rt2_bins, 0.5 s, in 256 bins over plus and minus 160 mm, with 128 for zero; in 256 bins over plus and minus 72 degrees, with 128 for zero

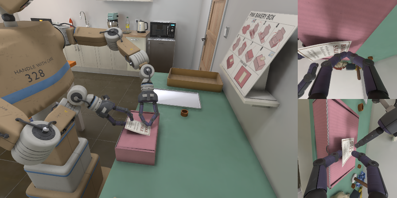R 448 -34 123, 77 19 -61, 62 0 79, 21, tips 0 -20 146, 0 18 147. L 541 -18 109, 15 -60 -79, 97 23 0, 0, tips 0 4 146, 0 -7 147. Base. Camera 595 -571 573, -9 85 -52, 99 12 2

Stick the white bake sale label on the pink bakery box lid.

0 136 130 129 128 128 125 212 128 128 128 128 128 128 126 128 129 128 128 128 255 128 135 131 128 118 133 128 128 128
